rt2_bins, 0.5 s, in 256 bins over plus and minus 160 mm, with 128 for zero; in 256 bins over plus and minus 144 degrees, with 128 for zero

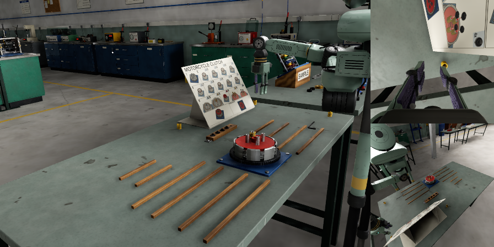R 694 -321 91, -1 1 -100, 97 -24 -1, 36. Base. Camera -47 1216 468, 60 -73 -31, -78 -63 -4

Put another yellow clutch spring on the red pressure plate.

0 149 112 128 128 128 127 178 128 128 128
